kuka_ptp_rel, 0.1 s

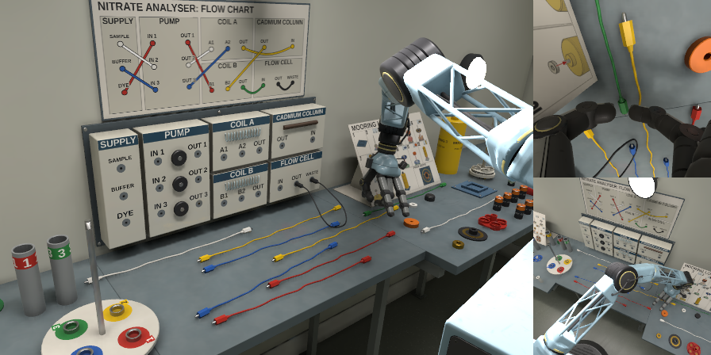R joints 22 72 -37 61 48 68 137, 733 -499 41, 1 18 -98, -94 34 5, 16, tips 0 -21 158, 30 125 157, 0 19 160, -30 125 157. Torso joints 522. Base. Camera 13 701 652, 67 -65 -37, -68 -73 3

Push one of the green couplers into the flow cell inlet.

PTP_REL {A1 0.24, A2 0.74, A3 0.28, A4 -0.41, A5 0.14, A6 -0.45, A7 -0.04}
GRIP(16.4)
